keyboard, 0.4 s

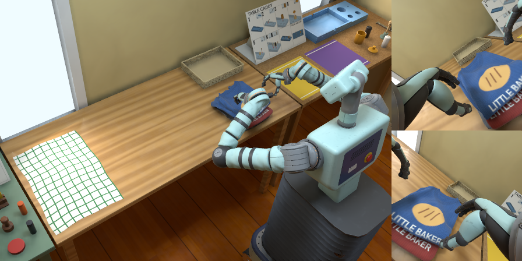R 432 1331 1528, -21 97 -12, -66 -5 75, 65, tips 12 0 104, 18 78 106, 3 78 105. L 298 1338 1411, 12 97 23, 66 9 -74, 50, tips 13 -8 104, 18 -71 106, 4 -70 105. Base. Camera 1491, 4 73 68, 100 -6 0

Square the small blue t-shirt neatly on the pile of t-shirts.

R> a1 f1 w2 x1 L> a2 f1 w2 B 1 0 0.0
